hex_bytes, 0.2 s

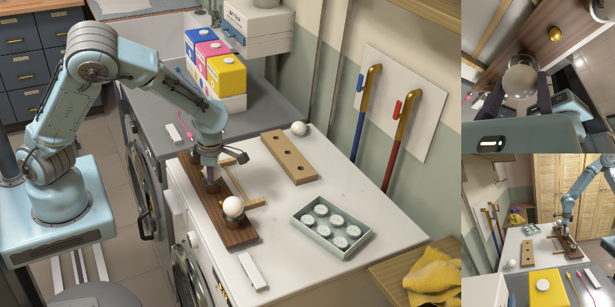R -56 777 905, -1 100 0, -12 0 -99, 52. Base. Camera 883, 0 61 79, 100 0 0

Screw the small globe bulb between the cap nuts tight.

7CD801800803802A52559800800800
